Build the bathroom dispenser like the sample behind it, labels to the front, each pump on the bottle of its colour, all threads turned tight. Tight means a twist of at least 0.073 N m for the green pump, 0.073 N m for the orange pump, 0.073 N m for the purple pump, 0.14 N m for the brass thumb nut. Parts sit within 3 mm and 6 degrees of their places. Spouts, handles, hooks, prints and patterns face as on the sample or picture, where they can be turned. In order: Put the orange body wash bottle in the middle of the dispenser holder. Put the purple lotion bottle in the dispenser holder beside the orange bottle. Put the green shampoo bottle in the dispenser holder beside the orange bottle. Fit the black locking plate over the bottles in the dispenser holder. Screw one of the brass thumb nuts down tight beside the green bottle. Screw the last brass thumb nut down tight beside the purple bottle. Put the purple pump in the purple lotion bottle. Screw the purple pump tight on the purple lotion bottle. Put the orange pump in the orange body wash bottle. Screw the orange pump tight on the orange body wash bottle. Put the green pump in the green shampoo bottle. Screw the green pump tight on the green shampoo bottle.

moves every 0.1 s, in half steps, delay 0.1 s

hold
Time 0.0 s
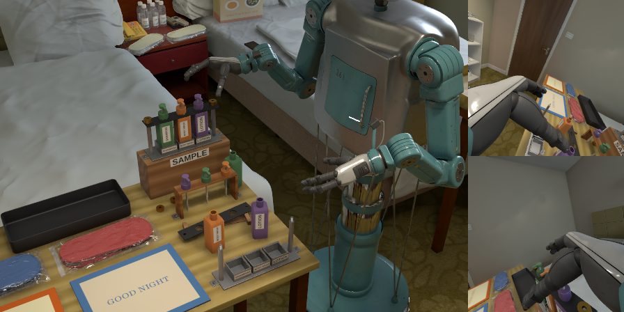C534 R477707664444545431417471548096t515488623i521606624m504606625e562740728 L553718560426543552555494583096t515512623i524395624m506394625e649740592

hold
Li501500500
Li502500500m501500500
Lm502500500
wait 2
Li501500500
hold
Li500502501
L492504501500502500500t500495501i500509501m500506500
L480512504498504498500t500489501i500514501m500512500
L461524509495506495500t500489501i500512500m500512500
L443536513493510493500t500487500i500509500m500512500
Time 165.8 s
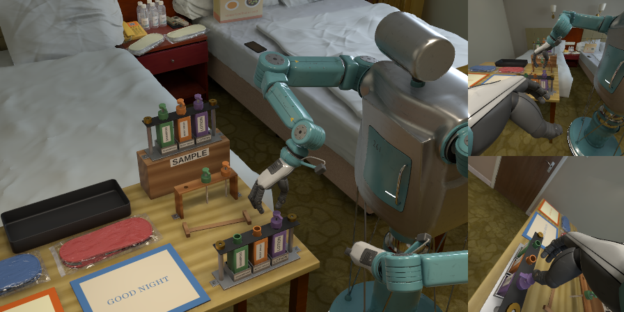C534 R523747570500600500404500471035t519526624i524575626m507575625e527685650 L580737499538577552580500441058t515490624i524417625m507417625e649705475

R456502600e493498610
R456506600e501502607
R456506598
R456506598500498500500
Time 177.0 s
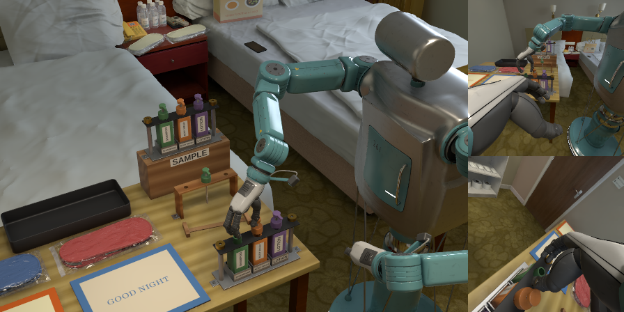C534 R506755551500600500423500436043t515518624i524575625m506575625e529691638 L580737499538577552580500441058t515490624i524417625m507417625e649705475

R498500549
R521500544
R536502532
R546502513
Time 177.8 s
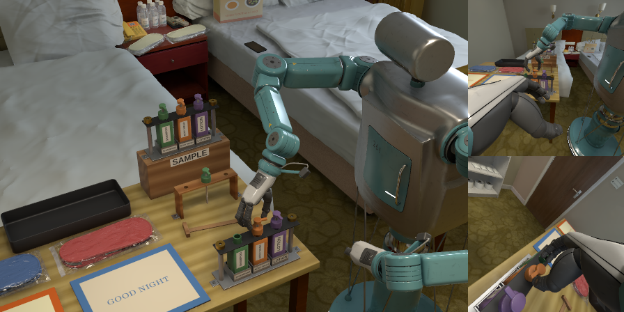C534 R515755556500600500423500436042t515518624i524575625m506575625e527689643 L580737499538577552580500441058t515490624i524417625m507417625e648706475

R484500456
R466502470t501500501
R454500485
R452502506
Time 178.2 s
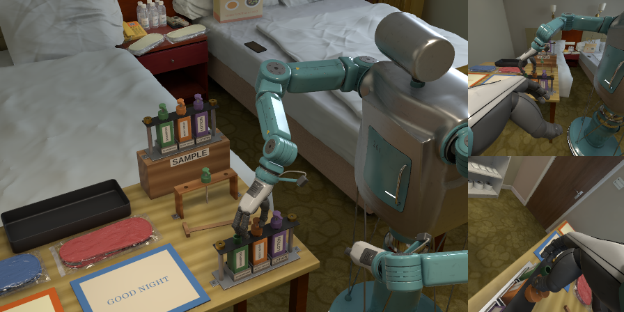C534 R511755550500600500423500436043t515517625i524575625m506575625e529690637 L580737499538577552580500441058t515490624i524417625m507417625e648706475

R459500523
R475500539t499501499
R492500547500502500500t499501499
R514500545e491490545
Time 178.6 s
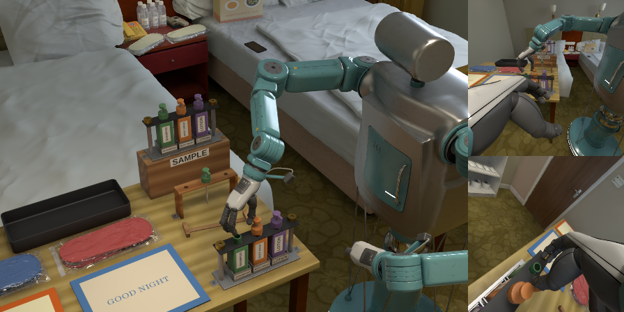C534 R504755555500600500423500436042t516519625i524575625m506575625e527692641 L580737499538577552580500441058t515490624i524417625m507417625e649706475

R531502537e494488535
R544502517t499499500e498490518
R548502498e502492498
R541500477e505496477
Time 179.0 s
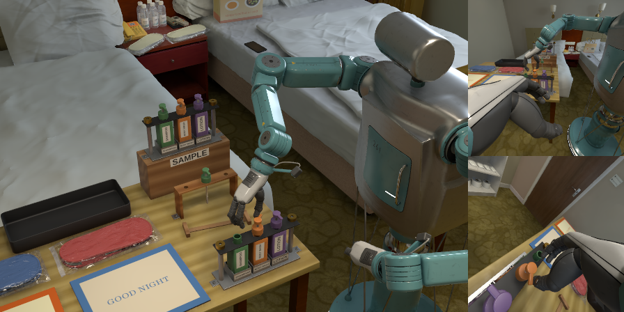C534 R511756561500600500422500437041t515519624i524575625m506575625e526690648 L580736499538577552580500441058t515490624i524417625m507417625e649705475

R530502462t500498500e509498461
R509500455
R492500455t501499500
R486500467
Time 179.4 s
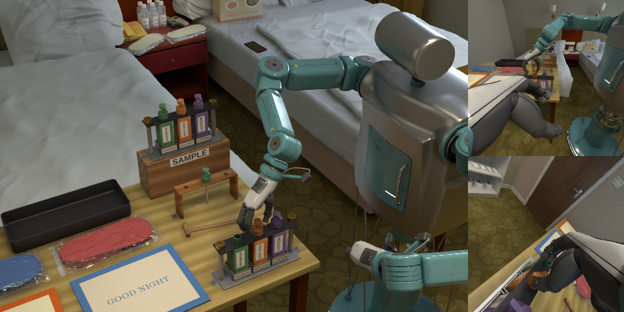C534 R515756553500600500422500437044t514517624i524575625m506575625e528689641 L580736499538577552580500440058t515490624i524417625m507417625e649705475

R486500484
R491500493t502505500
Rt503508500
Rt503509500
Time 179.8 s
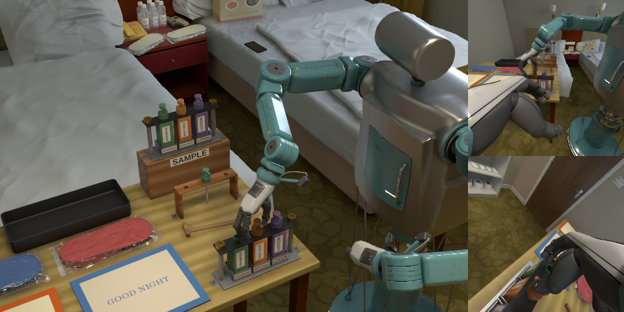C534 R513756550500600501422501437049t514512624i524575625m506575625e529691637 L581736500538577552580500441058t515490624i524417625m507417625e648705475

Rt503510500
Rt503511500
Rt503512499
R496500498t503512499
Rt503513499
Rt503513499
R500498500t503514498
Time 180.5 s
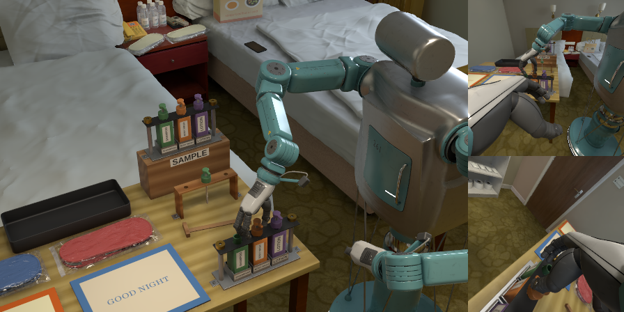C534 R513756550500600501422501437046t515514625i524575625m506575625e529691637 L581736500538577552580500441058t515490624i524417625m507417625e649705475

R506498503t503515498
R506490503
R502474502t502512498
R492460513
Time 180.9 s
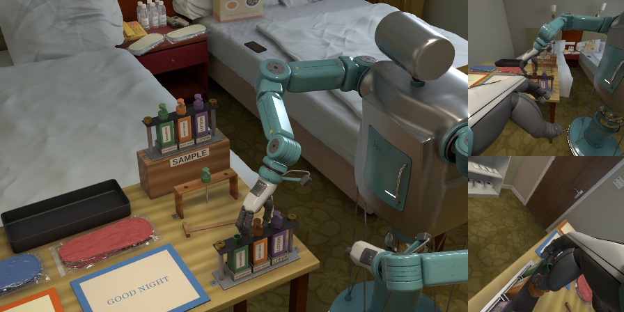C534 R515754551500600500422500437037t517523624i524575625m506575625e529689638 L580737499538577552580500441058t515490624i524417625m507417625e649705475

R479456539t500506499
R466466569t498494501e486478570
R459482590t498490502e487482588
R454494598e490492596
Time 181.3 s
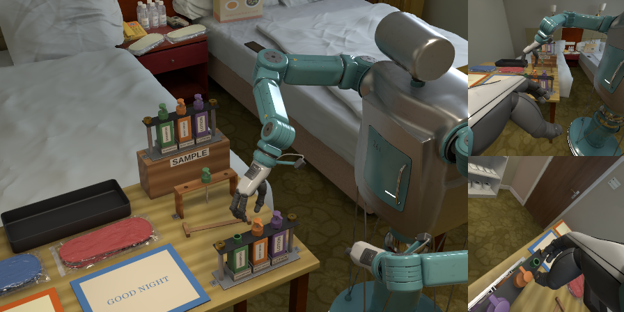C534 R508747563500600500422500437037t516524624i524575625m506575625e526685651 L580736499538577552580500441058t515490624i524417625m507417625e649705475

R452502601e494502601
R450506599t499498500e500508599
R452506599e507504594
R452506599t500499500
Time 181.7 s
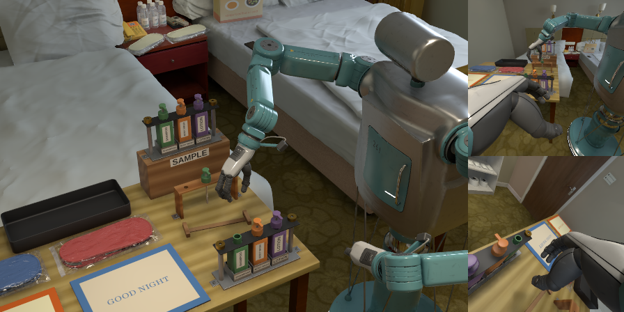C534 R499748584500600500422500437042t515519625i524575625m506575625e527686671 L580736499538577552580500441058t515490624i524417625m507417625e649705475

R452506601
R452508601
R452506599
R452508599e527510571
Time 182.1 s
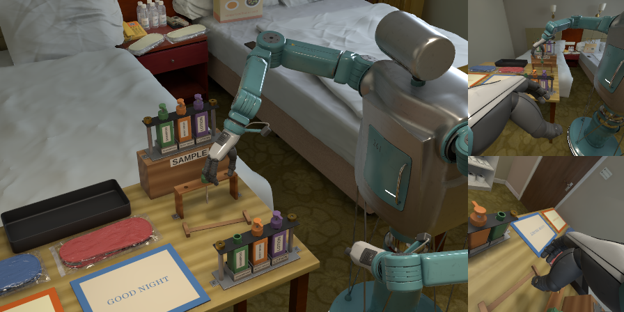C534 R490749602500600500422500437042t515518625i524575625m506575625e529688685 L580737499538577552580500441058t515490624i524417625m507417625e649705475

R452510599e528506563
R453516592
R460524582
R471530562
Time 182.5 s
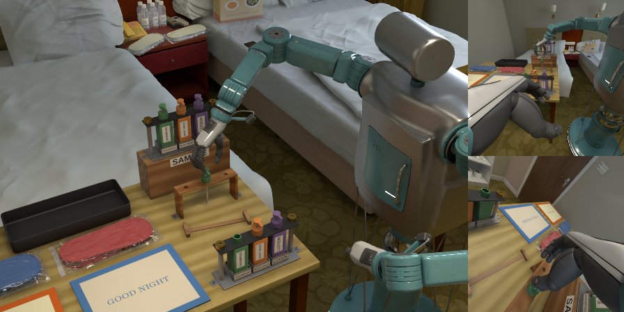C534 R480752624500600500422500437042t515518625i524575625m506575625e536691700 L580736499538577552580500441058t515490624i524417625m507417625e649705475

R482528536500502500500
R492522515
hold
hold
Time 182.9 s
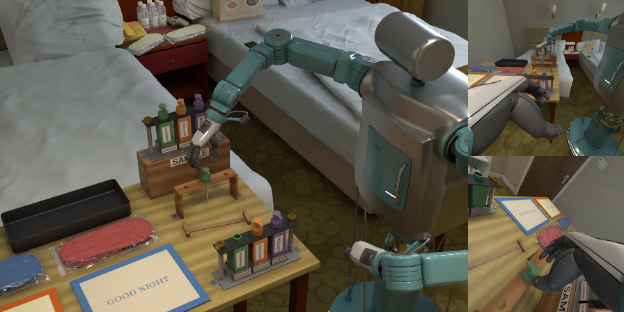C534 R477757629500600500422500437042t515518625i524575625m506575625e537693702 L580737499538577552580500441058t515490624i524417625m507417625e649705475

hold
hold
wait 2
R502516500
R502534498
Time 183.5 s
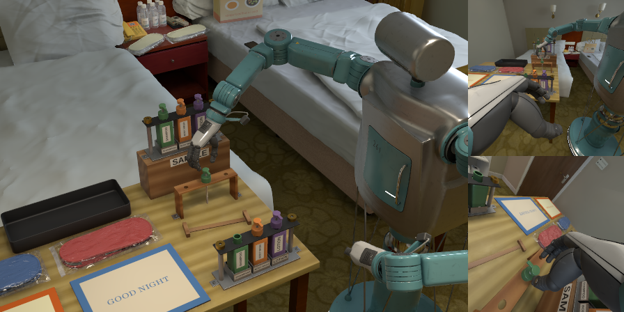C534 R477757629500600500422500438042t515518625i524575625m506575625e537694702 L580737499538577552580500441058t515490624i524417625m507417625e649705475

R502550498
R502552500
R502544500
R500532500e495506493
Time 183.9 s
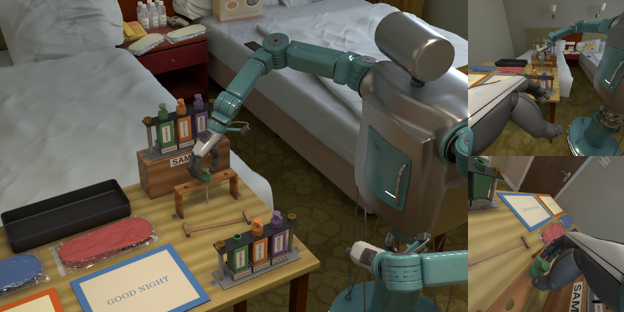C534 R478766629500600500422500438042t515518625i524575625m506575625e536697701 L580737499538577552580500441058t515490624i524417625m507417625e648705475

R500516500
hold
hold
hold
hold
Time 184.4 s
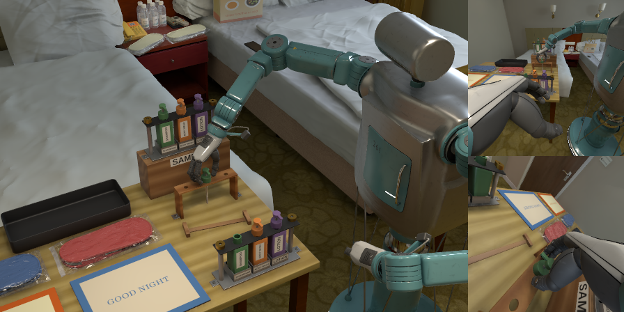C534 R478769629500600500422500438042t515518625i524575625m506575625e536698700 L580737499538577552580500441058t515490624i524417625m507417625e649706475

Rt500506500i500495500m501495500
Ri500490500
Ri500495500m500495500
Rt500505500i500495500m500495500
Rt500505500i500497500m500495500
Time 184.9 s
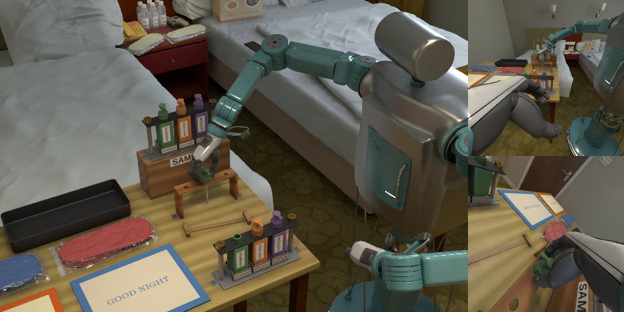C534 R478769629500600500422500438029t515524625i524568625m506569625e536698700 L580737499538577552580500441058t515490624i524417625m507417625e649706475

Rt500505499m500498500
Rt501512497i499494498m500496498
Rt501518494i499491497m499493496
Rt501515496i499492498m499493497
